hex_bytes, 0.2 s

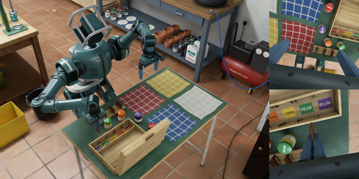R -224 1214 1070, 0 100 1, -74 1 -68, 4. L 78 952 1255, 0 100 0, -73 0 -68, 110. Base. Camera 1333, 0 65 76, 100 0 0

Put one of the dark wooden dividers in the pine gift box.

8E6888808800800800FFA800800800800800800000800800800
